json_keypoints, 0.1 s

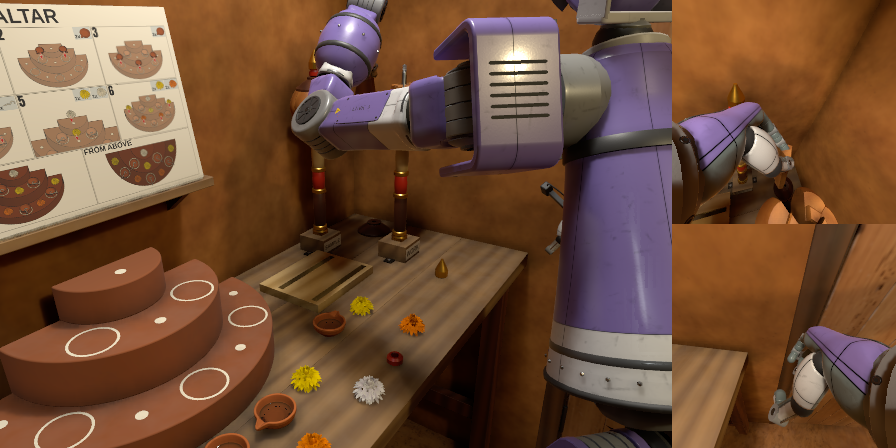R 435 -183 69, 34 22 -91, 54 -84 0, 30, tips 16 16 107, 16 78 108, 6 43 74, -10 40 66. L 664 226 459, 45 -53 -72, -68 -73 12, 2, tips 15 -34 124, 16 -58 126, 7 -45 63, -11 -43 56. Base. Camera -549 451 562, 92 -11 -37, -12 -99 -2
{"right": {"points": [394.7, -209.5, 178.6, 421.7, -161.7, 69.0, 449.0, -203.8, 68.9], "thumb": [16.4, 15.6, 107.2], "index": [15.8, 78.3, 107.7], "middle": [6.0, 43.3, 74.1], "ring": [-9.8, 40.2, 65.9]}, "left": {"points": [610.9, 289.7, 545.4, 656.8, 217.9, 460.2, 671.9, 234.1, 457.6], "thumb": [15.1, -34.3, 124.0], "index": [15.8, -57.7, 125.5], "middle": [6.8, -45.5, 62.7], "ring": [-10.7, -42.9, 55.7]}, "base": [0.0, 0.0, 0.000]}

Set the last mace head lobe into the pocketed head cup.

{"right": {"points": [394.7, -209.5, 178.6, 421.6, -161.6, 69.0, 449.0, -204.0, 68.8], "thumb": [15.8, 16.2, 107.3], "index": [15.7, 78.1, 107.7], "middle": [6.0, 43.5, 73.8], "ring": [-9.8, 40.2, 66.0]}, "left": {"points": [604.7, 287.0, 543.8, 652.5, 215.8, 459.3, 665.7, 230.6, 456.6], "thumb": [16.7, -49.8, 118.8], "index": [18.6, -41.4, 119.4], "middle": [6.8, -45.0, 62.9], "ring": [-10.8, -42.9, 55.7]}, "base": [-0.1, -0.2, 0.000]}
